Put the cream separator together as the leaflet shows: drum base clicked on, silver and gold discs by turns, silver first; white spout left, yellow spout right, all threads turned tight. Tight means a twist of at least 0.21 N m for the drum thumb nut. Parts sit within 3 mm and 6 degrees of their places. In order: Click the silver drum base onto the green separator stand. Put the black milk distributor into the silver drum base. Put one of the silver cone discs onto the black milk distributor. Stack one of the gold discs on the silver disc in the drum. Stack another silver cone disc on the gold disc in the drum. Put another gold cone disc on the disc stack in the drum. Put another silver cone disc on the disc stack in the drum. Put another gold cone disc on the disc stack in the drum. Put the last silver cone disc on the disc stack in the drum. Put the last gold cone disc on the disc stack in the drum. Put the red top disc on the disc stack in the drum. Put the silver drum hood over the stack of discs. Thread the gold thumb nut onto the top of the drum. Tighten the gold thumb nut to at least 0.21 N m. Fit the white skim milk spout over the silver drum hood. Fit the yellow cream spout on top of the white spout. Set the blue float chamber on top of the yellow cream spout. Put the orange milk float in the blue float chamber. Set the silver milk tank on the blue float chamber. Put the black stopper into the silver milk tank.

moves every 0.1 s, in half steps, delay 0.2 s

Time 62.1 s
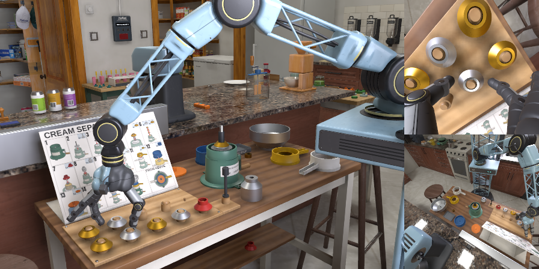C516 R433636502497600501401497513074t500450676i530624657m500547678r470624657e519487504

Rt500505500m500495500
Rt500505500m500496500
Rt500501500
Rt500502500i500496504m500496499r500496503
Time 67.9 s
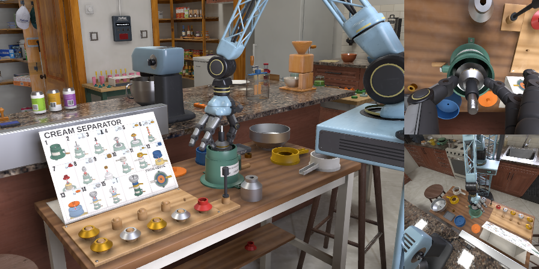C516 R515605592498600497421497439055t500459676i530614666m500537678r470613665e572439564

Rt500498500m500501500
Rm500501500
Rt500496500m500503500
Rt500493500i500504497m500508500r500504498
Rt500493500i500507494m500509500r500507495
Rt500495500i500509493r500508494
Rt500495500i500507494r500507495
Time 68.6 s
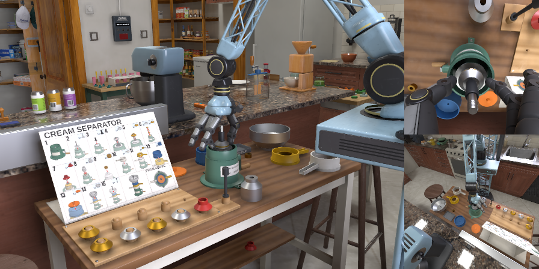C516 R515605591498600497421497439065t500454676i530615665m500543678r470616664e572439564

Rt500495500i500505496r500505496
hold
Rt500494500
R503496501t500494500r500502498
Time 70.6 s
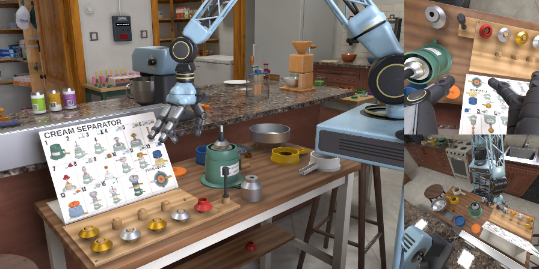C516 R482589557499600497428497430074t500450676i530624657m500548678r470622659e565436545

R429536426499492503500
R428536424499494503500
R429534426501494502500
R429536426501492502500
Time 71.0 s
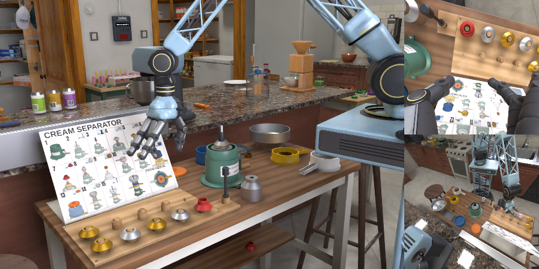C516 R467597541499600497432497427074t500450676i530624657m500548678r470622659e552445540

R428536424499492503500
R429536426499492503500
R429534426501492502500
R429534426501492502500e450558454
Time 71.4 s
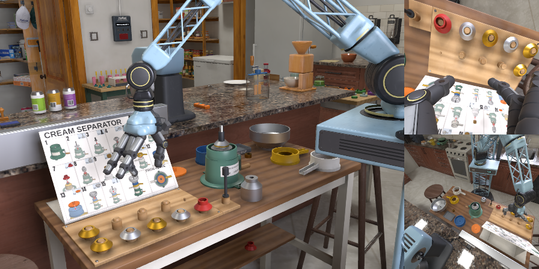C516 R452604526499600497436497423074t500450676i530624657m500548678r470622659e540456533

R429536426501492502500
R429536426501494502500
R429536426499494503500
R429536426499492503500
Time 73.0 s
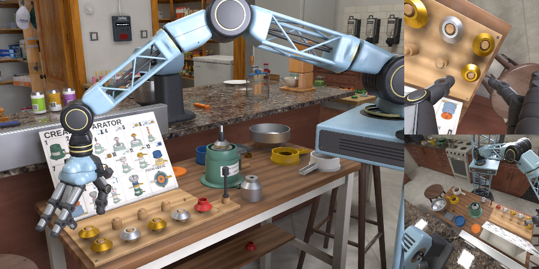C516 R416624489499600497447497416074t500450676i530624657m500548678r470622659e515496511

R500544500
R500544500
R500536500
R500526500
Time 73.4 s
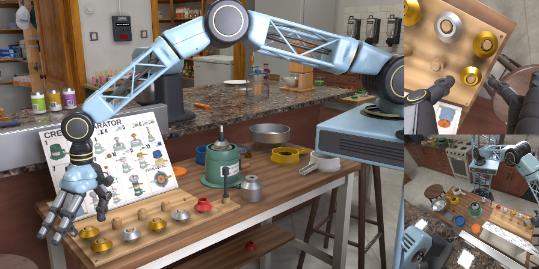C516 R416631489499600497446497416074t500450676i530624657m500548678r470622659e514499511

R500514500
hold
hold
hold
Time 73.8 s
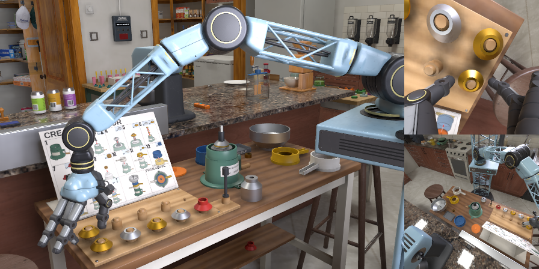C516 R416636489499600497446497416074t500450676i530624657m500548678r470622659e512503511

Rt500504500m500496500r500502498
Rt500507500m500493500
Rt500510500m500490500
Rt500501500m500498499r500503497
Rt500503500i500497502m500496499r500501499
Rt500502500i500500499m500498500r500504497
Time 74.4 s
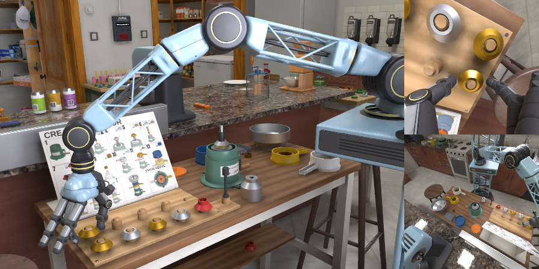C516 R416636489499600497446497416063t500455676i530624657m500542678r470621660e512503511

Rt500505500i500501499m500495500
Rt500505500
Rt500502500i500500501r500501499
Ri500495505m500497500r500496503
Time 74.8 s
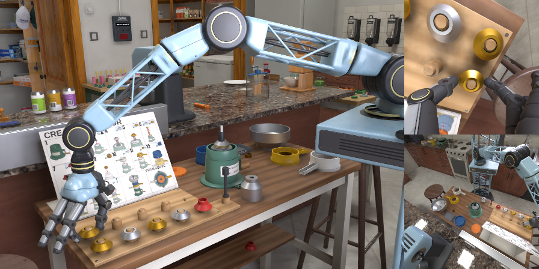C516 R416636489499600497446497416057t500458676i530623658m500538678r470623659e512503511

R500488500t500502499i500493506m500495499r500494505
R500472500i500495504r500493506
R506452504r500494505
R513438512t500503500i500497502r500495504
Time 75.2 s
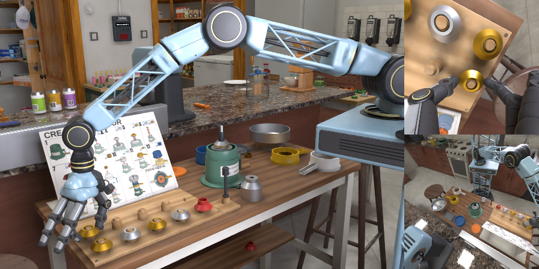C516 R416634489499600497447497416055t500459676i530620662m500537678r470620661e512503511

R528438530i500495503r500498502
R549450553
R566460570
R571462574i500499501r500502498
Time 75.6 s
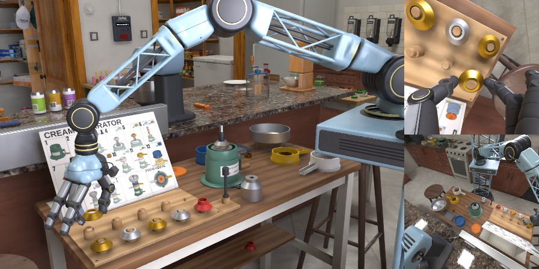C516 R420623493498600497447497416054t500459676i530615665m500537678r470616665e516492513

R571462574
R571462572e545428535
R571462572r500498501e548432532
R571462572e548436538
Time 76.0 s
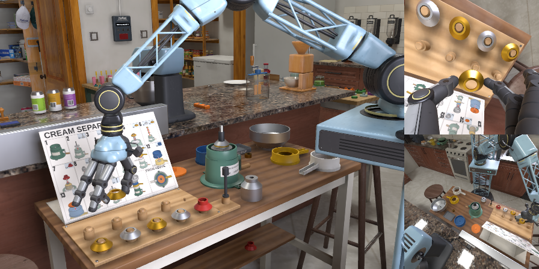C516 R435615508498600497447496416054t500459676i530613666m500537678r470617664e525475523

R571464574r500496503e549440542
R571462574e551444541
R571462572e554448538
R571462572e556450537
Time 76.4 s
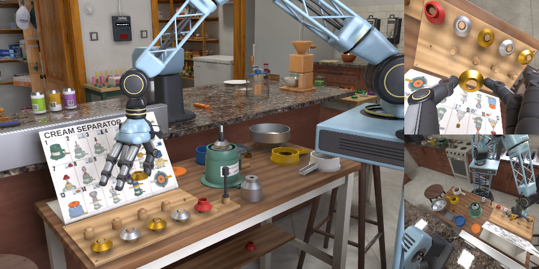C516 R450607524498600497447496416054t500459676i530613666m500537678r470614666e535460531

R571464574e555452535
R571464574e557454535
R569462573e558456532
R569462573e560458530
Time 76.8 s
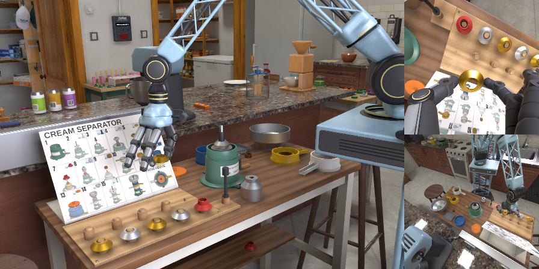C516 R465599539498600497447496416054t500459676i530613666m500537678r470613666e547449539

R571462572502500499500e561460527
R571464572
R571462572
R570462575
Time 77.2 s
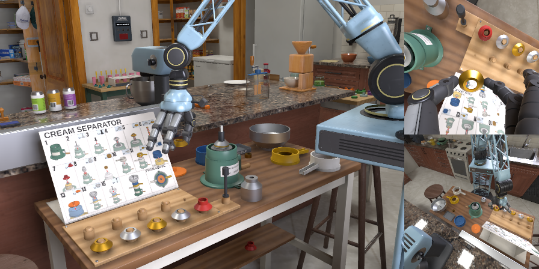C516 R480591554497600498447497415054t500459676i530613666m500537678r470613666e560440546

R571464574
R571464572
R571468572
R571474574
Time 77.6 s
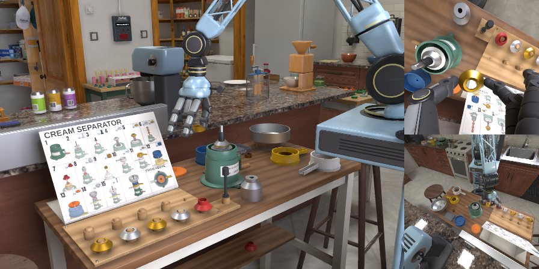C516 R495583570497600498447497415054t500459676i530613666m500537678r470613666e574432551

R571488574
R568504571
R552522556
R529534532
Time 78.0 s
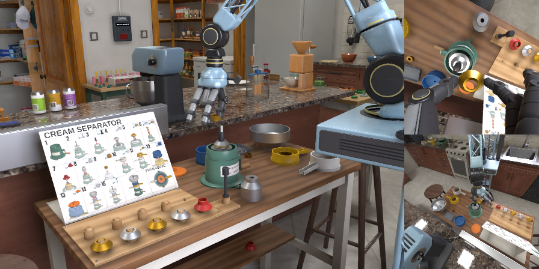C516 R508579583497600497447496415054t500459676i530613666m500537678r470613666e586428554

R510530511
R503516501
hold
hold
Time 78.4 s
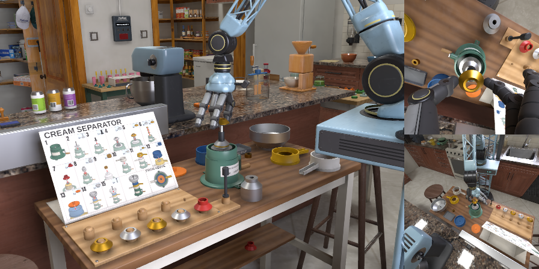C516 R515585591498600497447497416054t500459676i530613666m500537678r470613666e587429559

hold
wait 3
R498512501499500498500
R496526501499500496500
R496540501
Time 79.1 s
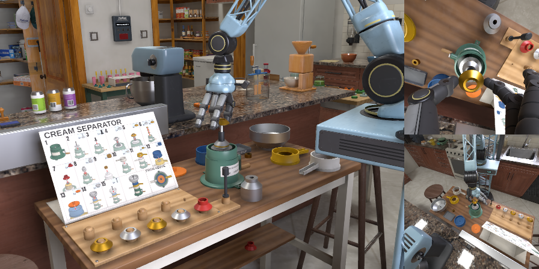C516 R515585591498600498447497416054t500459676i530613666m500537678r470613666e586429559

R500548500
R503542501
R501532502
R500528500
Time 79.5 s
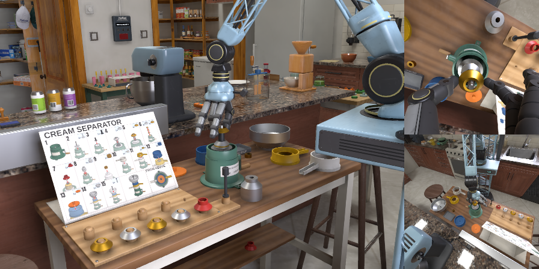C516 R515594591500600497447497416054t500459676i530613666m500537678r470613666e581433563

R502532499
R500536500
R500532500
R500520500
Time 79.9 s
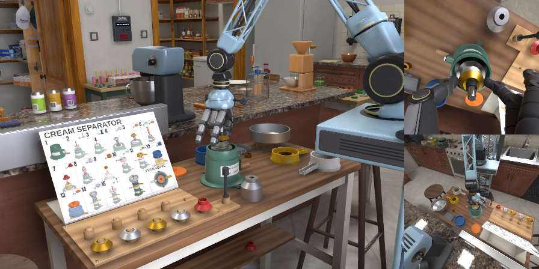C516 R515601591500600497446497416054t500459676i530613666m500537678r470613666e577437566

R500506500
hold
hold
Rt500502500m500498500
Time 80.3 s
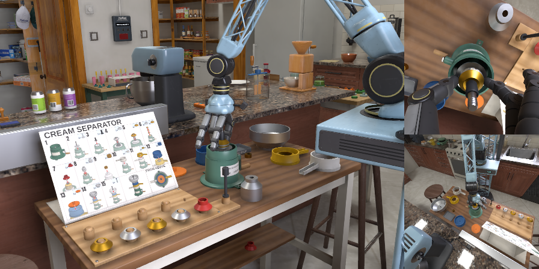C516 R515604591500600497447497416054t500459676i530613666m500537678r470613666e575439567

Rt500501500m500499500
Rt500499500m500501500
hold
Rt500499500m500501500
Rt500498500m500501500
Rt500496500m500503500
Rt500493500i500504497m500507500r500504497
Rt500493500i500508494m500508500r500508494
Ri500509493m500507500r500509493
Ri500507494r500507494
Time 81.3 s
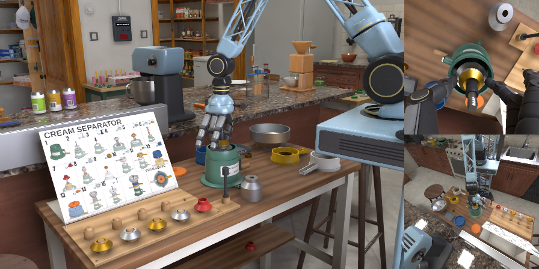C516 R515604591500600497447497416062t500455676i530613666m500541678r470613666e575439567

Ri500505496r500505496
Rr500503497
hold
R500496500r500501499
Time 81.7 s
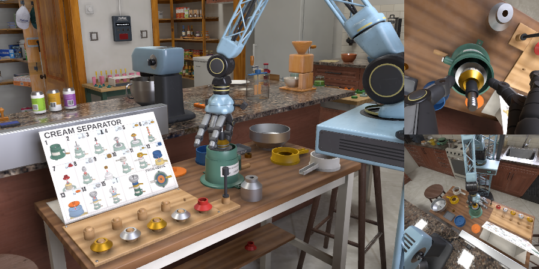C516 R515604591500600497447497416073t500451676i530622659m500547678r470622659e575439567

R500478500e508488487
R499456498
R497432491
R493416481500498500500
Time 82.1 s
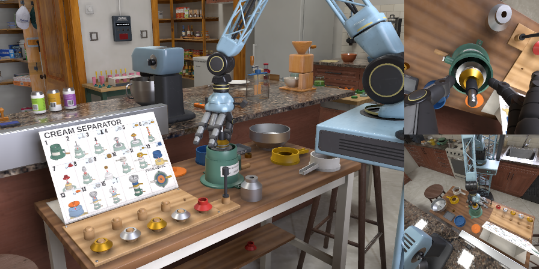C516 R515601591500600497447497416073t500451676i530625657m500547678r470625657e575438566

R487406469500494500500
R482412456499492498500
R473452437499488498500
R465498421499486498500
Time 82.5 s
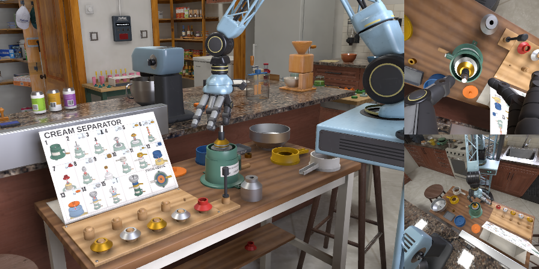C516 R513583586499600497449497414074t500451676i530624657m500547678r470625657e584430558

R462534414500484500500
R463550416498484501500
R464556417498484501500
R462556418500484500500
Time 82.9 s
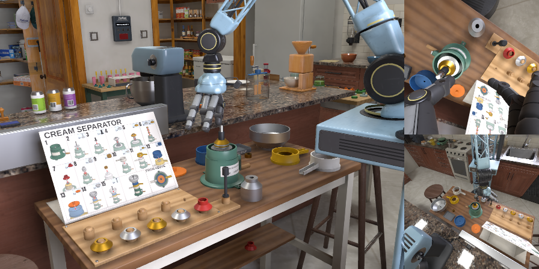C516 R507582573500600498457498410074t500451676i530624657m500547678r470625657e583428552

R463556416500484500500
R463556416499484503500
R464556417499484503500e439532473
R464556417501486502500
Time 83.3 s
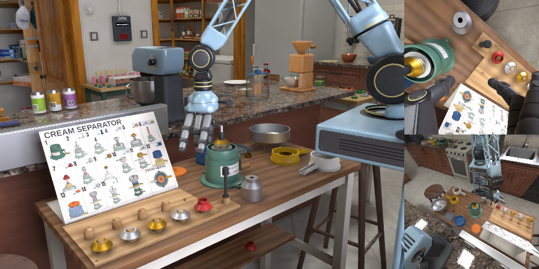C516 R499594555501600497468498405074t500451676i530624657m500547678r470625657e570434550

R465554415501486502500
R464554417499484503500
R464556419499484503500
R464556417500484500500
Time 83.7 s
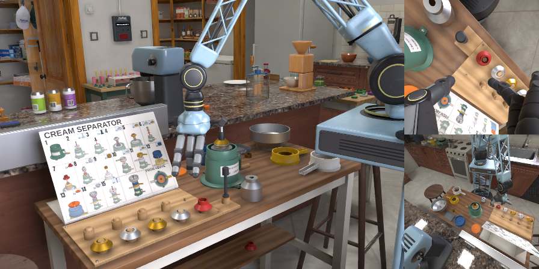C516 R490608535500600497479498402074t500451676i530624657m500547678r470625657e557442543

R464552419501484502500
R469548426501486502500
R477538442499490503500
R484526461499494503500
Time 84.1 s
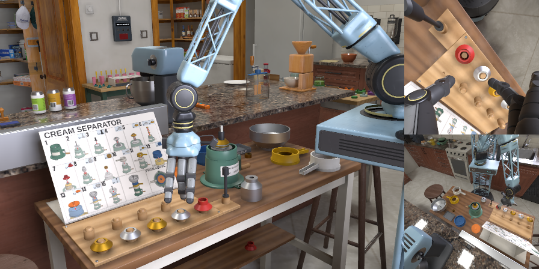C516 R483619518500600497491498400074t500451676i530624657m500547678r470625657e544451535

R493512481
R498504494500498500500
hold
hold
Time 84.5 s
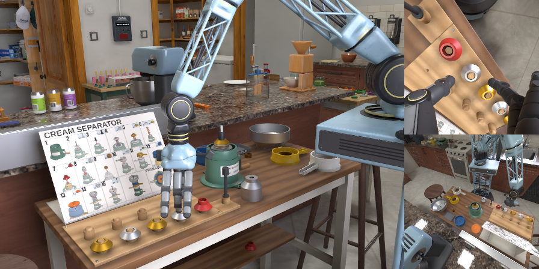C516 R480624511500600497495497400074t500451676i530624657m500547678r470625657e538456530

hold
hold
R500514500
R498530501
R498542501
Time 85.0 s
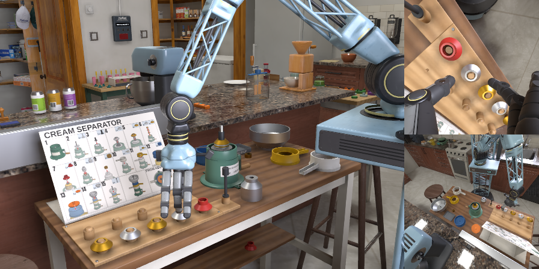C516 R480624511500600497496497400074t500451676i530624657m500547678r470625657e538457530

R498542501
R502536499
R502526499
R502514499
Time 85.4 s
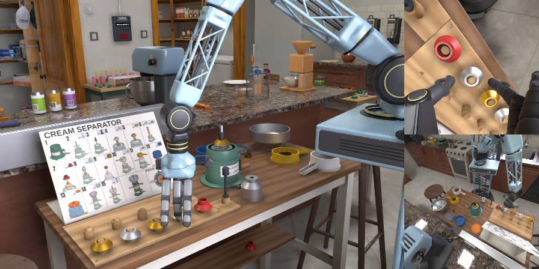C516 R479632511500600497496497400074t500451676i530624657m500547678r470625657e534462530

hold
hold
hold
Rt500502500m500498500
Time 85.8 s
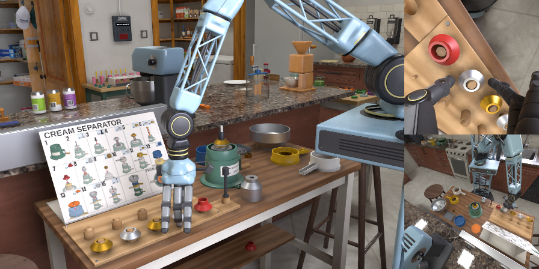C516 R480636511500600497496497400074t500451676i530624657m500547678r470625657e532464529

Rt500505500m500495500
Rt500509500m500491500
Rt500511500m500490500
Rt500503500i500498502m500496500r500497502
Rt500501500i500500499r500499500
Rt500501500m500499500
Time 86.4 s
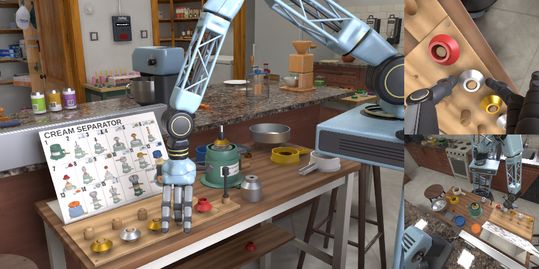C516 R480636511500600497496497400063t500456676i530624657m500542678r470625657e532464529

Rt500504499i500499501m500496499r500499501
R500498500i500499501
R500482500i500499501r500497503
R501464502r500495504
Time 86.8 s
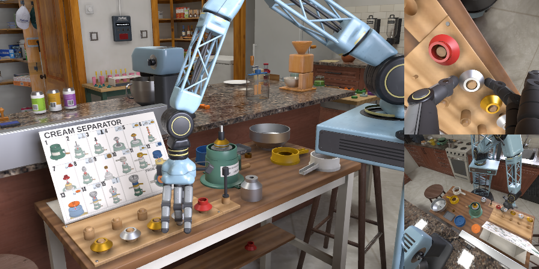C516 R480636511500600497496497400057t500459676i530621660m500539678r470623657e532464529

R503444508i500498502r500495504
R508436516m500496500r500495504
R517436541r500496504
R531442568r500496503e553452540
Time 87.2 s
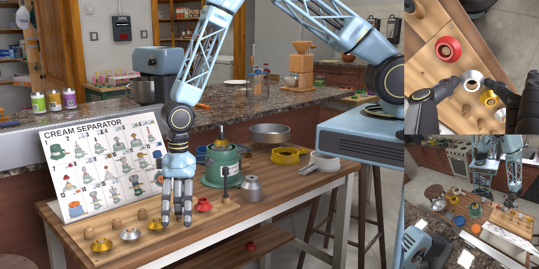C516 R480629511500600497496497400054t500460676i530620662m500538678r470619661e536460531

R536444581e557452547
R536444583e558454549
R536444581500500500500
R538446582
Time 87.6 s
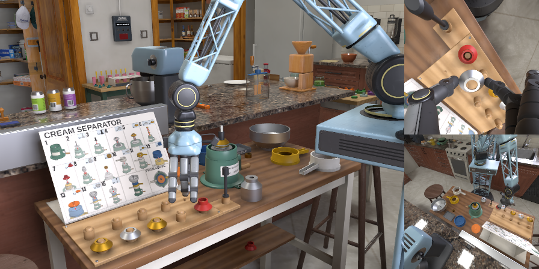C516 R485616523500600497496497400054t500460676i530618663m500538678r470614666e547449538

R536444581
R536444581
R536444581
R537446580
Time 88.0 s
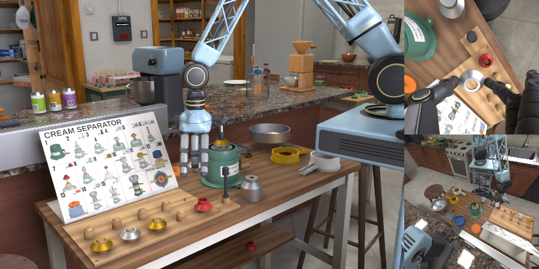C516 R493604540499600497496497400054t500460676i530618663m500538678r470613666e560440548

R536444583
R536444581
R536444581
R536446581
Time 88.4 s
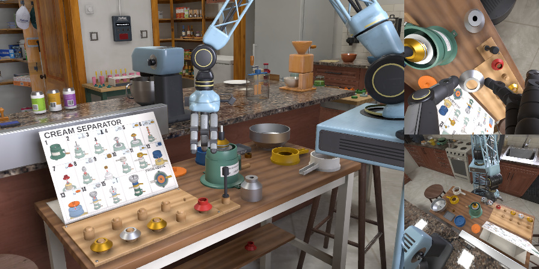C516 R500592558499600497496497400054t500460676i530618663m500538678r470613666e574433554

R538456586
R541470589
R538490586
R534510577
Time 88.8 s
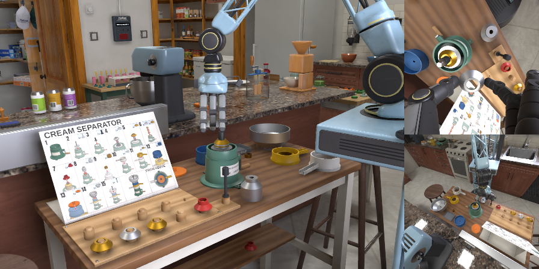C516 R508581575499600497496497400054t500460676i530618663m500538678r470613666e587429558

R523528551
R511534526
R502522506
hold
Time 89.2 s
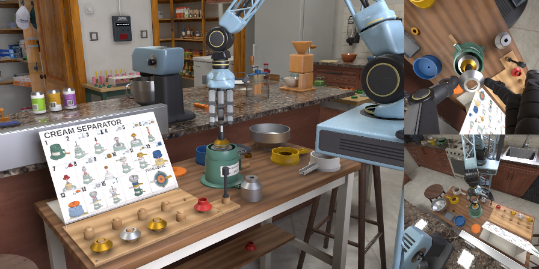C516 R515581590499600497496497400054t500460676i530618663m500538678r470613666e590430564

hold
hold
R500500500
hold
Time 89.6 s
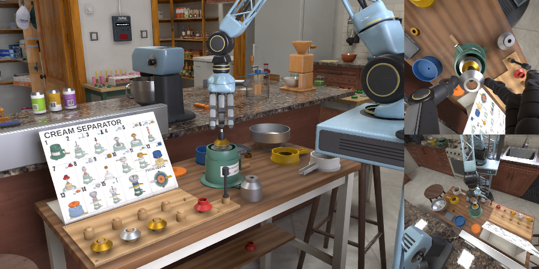C516 R515585591500600497496497400054t500460676i530618663m500538678r470613666e589431565

hold
R500512500497500499500e490506502
R501524502e483512511
R499540503
R501546502
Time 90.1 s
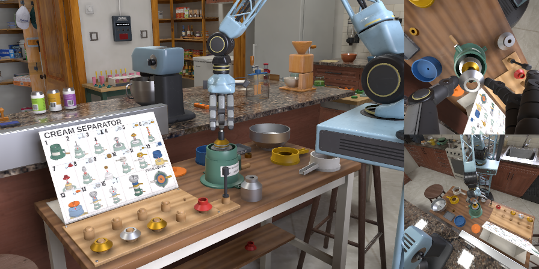C516 R515586591500600496496496400054t500460676i530618663m500538678r470613666e588431566

R500542500
R499532498
R500528500
R500528500
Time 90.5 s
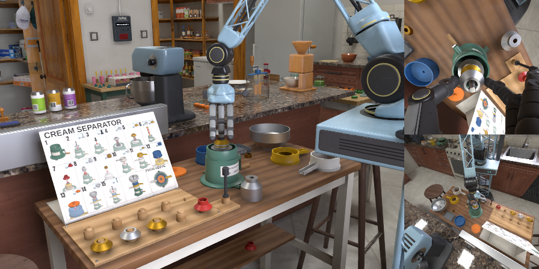C516 R515596592500600496496496400054t500460676i530618663m500538678r470613666e583435570

R500530500
R502528499
R502518499
R500506500
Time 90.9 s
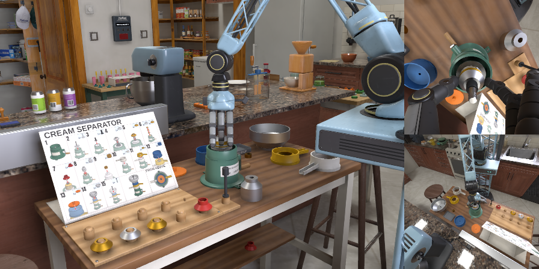C516 R515601591500600496496496400054t500460676i530618663m500538678r470613666e580438572

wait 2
Rt500501500m500497499
Rm500499500
Rt500499500m500501500
hold
Rt500499500m500501500
Rt500498500m500501500
Rt500496500m500503500
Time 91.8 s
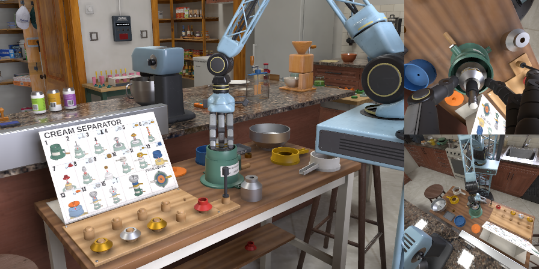C516 R515603591500600496496496400057t500459676i530618663m500539678r470613666e579439573

Rt500493500i500502498m500507500r500504497
Rt500492500i500504496m500508500r500507495
Ri500505496r500509494
Ri500505496r500507494
hold
Rr500503497
